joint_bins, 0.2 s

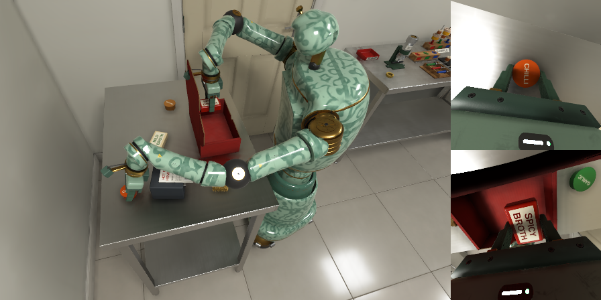R joints 122 15 -96 95 143 -107 98, 466 -17 123, 0 0 -100, 26 -96 0, 55. L joints 87 26 -51 47 80 -101 58, 731 341 24, 34 8 -94, 26 -96 1, 51. Torso joints 252. Base. Camera 456 797 809, -6 -64 -77, -100 1 7

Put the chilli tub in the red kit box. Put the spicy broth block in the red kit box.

112 131 123 138 104 142 129 120 128 128 128 128 128 128 128 111 128 128 128 128
